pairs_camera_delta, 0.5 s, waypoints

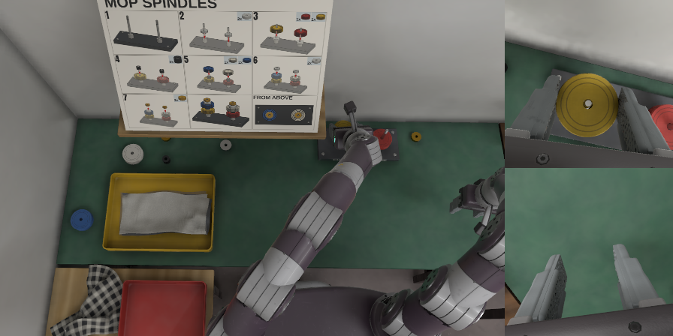R 550 107 1182, 0 33 94, -98 -18 7, 49. L 255 -110 1271, -4 -32 95, 100 -6 2, 58. Base. Camera 1287, -1 -32 -95

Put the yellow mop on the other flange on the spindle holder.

R: position x=+0 y=+0 z=+0 | L: position x=-1 y=+5 z=+11 rotation rx=-0.5 ry=+0.0 rz=+0.1 grip=-10 | base forward=+0 left=+0 turn_left=+0.0
